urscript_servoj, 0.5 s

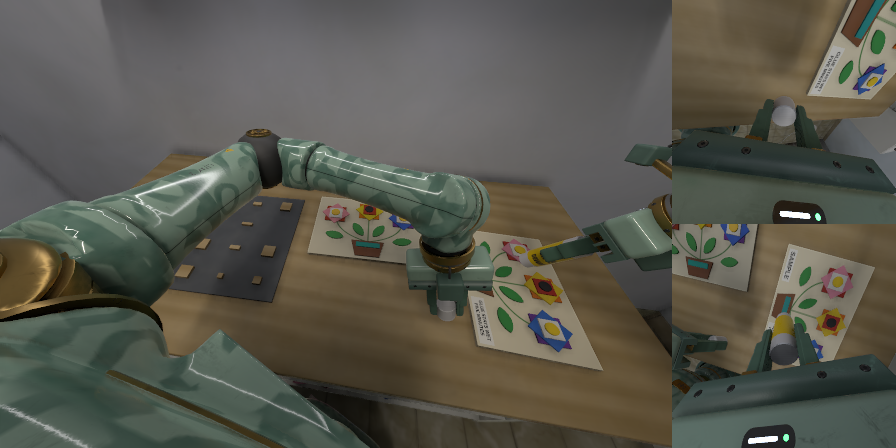R joints 102 47 -82 106 120 -91 37, 535 -157 181, 19 31 -93, 77 -64 -6, 29. L joints 89 20 -85 111 109 -88 136, 400 -42 91, -7 -35 -93, 35 -88 30, 30. Torso joints 252. Base. Head 32 49. Camera 170 41 483, 56 35 -75, 52 -85 0
servoj([1.7802, 0.8266, -1.4370, 1.8558, 2.0869, -1.5900, 0.6386]) # right
rq_move(188) # right
servoj([1.5586, 0.3409, -1.4889, 1.9412, 1.9030, -1.5399, 2.3800]) # left
rq_move(186) # left
set_torso([0.252])
set_base([0.000, 0.000, 0.0000])
set_head([0.5505, 0.8504])

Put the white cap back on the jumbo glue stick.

servoj([1.5862, 0.9297, -1.2826, 1.9141, 2.1717, -1.2977, 0.4272]) # right
rq_move(211) # right
servoj([1.3717, 0.5858, -1.2793, 2.0241, 1.9267, -1.2919, 2.1357]) # left
rq_move(209) # left
set_base([0.000, 0.000, -0.0005])
